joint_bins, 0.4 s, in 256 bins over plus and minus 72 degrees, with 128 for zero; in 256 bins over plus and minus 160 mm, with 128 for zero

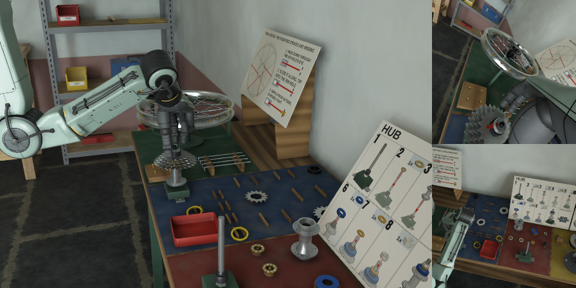R joints 5 0 120 36 -104 -62, 464 87 146, 3 -1 -100, 35 94 0, 80, tips 19 7 149, 31 105 150, 8 106 150, -13 49 79. Torso joints 753. Base. Camera 402 -979 586, 15 91 -38, 99 -16 -1

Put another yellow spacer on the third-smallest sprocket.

130 129 132 130 125 132 168 128 131 128 128 126 128 128 125 128 128 128 128 128 128 128 128
